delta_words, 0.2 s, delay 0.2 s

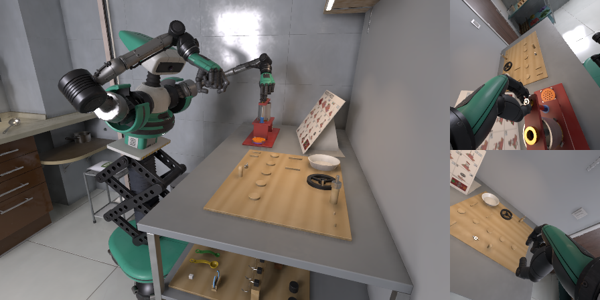R -42 121 857, 5 100 -2, 95 -5 -30, 17, tips 17 24 106, 17 70 108, 6 43 74, -10 40 66, -21 39 59. L 205 214 1365, 1 100 0, 4 0 100, 7, tips 15 -36 123, 24 -59 125, 6 -57 124, -10 -41 57, -21 -40 52. Base. Camera 447, 0 35 94, 100 0 0

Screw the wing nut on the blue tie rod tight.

R left 1 up 1 tipaway 0 open 1t500500500i500499500m500500500l500500500 L left 3 up 16 ccw 19 open 5t500503500i501497500m500497500r500500500l500501501 B500500500
